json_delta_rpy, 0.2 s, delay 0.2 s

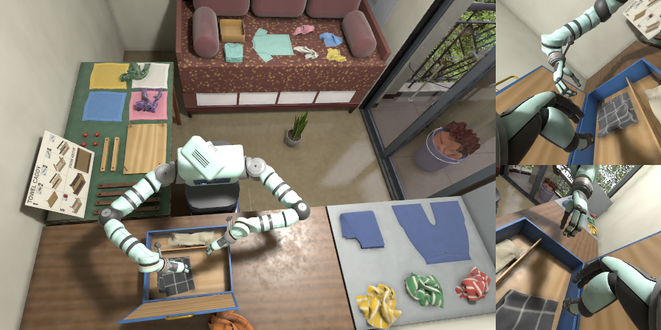R 538 -170 233, 0 0 -100, 27 96 0, 29, tips 12 19 104, 18 60 106, 3 60 105. L 469 -18 223, 17 -30 -94, -46 82 -34, 29, tips 13 -19 104, 18 -60 105, 3 -61 106. Base. Camera 704 -2 1580, -44 13 -89, 11 99 9

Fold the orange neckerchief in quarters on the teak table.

{"right": {"position": {"x": 0.1, "y": 0.4, "z": -0.4}, "grip": 0.35}, "left": {"position": {"x": 8.0, "y": 14.3, "z": 0.8}, "rotation": {"roll": -0.5, "pitch": -0.4, "yaw": 1.5}}}
